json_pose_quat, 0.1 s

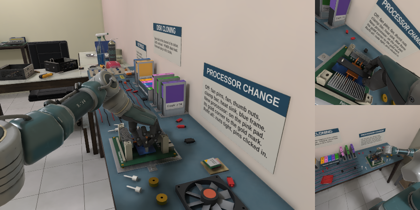R 558 -189 56, 5 0 -100, 100 -6 5, 14, tips 15 32 124, 23 61 126, 6 61 125, -10 40 61, -21 40 54. Base. Camera 371 -773 429, 34 86 -38, 93 -37 -1
{"arm": {"position": [0.558, -0.189, 0.056], "rotation": [0.020, 0.726, 0.687, 0.018], "gripper": 0.014, "thumb": [0.015, 0.032, 0.124], "index": [0.023, 0.061, 0.126], "middle": [0.006, 0.061, 0.125], "ring": [-0.010, 0.040, 0.061], "little": [-0.021, 0.040, 0.054]}, "base": [0.000, 0.000, 0.000]}

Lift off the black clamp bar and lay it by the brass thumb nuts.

{"arm": {"position": [0.558, -0.189, 0.067], "gripper": 0.000, "thumb": [0.017, 0.048, 0.119], "index": [0.022, 0.052, 0.123], "middle": [0.006, 0.054, 0.122], "ring": [-0.010, 0.040, 0.059], "little": [-0.021, 0.040, 0.052]}}
